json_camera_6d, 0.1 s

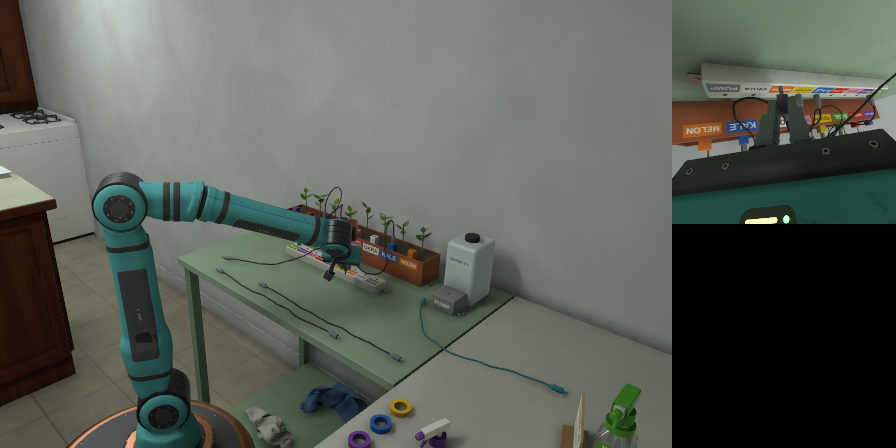R 30 129 1643, 13 41 90, -98 -10 19, 12. Base. Camera 816, 1 -93 -37
{"arm": {"position": [0.030, 0.129, 1.643], "rotation": [-0.165, 0.906, -0.391, -0.977, -0.097, 0.188], "gripper": 0.012}, "base": [0.000, 0.000, 0.000]}

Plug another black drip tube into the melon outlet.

{"arm": {"position": [0.042, 0.123, 1.670], "rotation": [-0.213, 0.962, -0.173, -0.933, -0.147, 0.329], "gripper": 0.000}, "base": [0.000, 0.000, 0.000]}
